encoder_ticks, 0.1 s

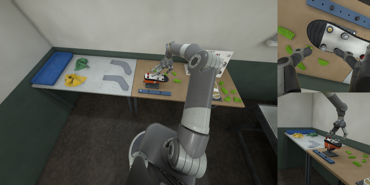R joints -10 59 23 66 -42 70 -111, 707 260 193, 0 0 -100, -59 81 0, 64, tips 0 -45 171, 30 121 160, 0 43 173, -30 119 162. Torso joints 882. Camera 0 187 934, 44 23 -87, 45 -89 0
1939,2715,2307,2800,1572,2842,780,64,0,-45,171,30,121,160,0,43,173,-30,119,162,882

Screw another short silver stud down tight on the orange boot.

1949,2726,2329,2799,1548,2842,650,65,0,-45,171,30,123,158,0,43,173,-30,124,158,882
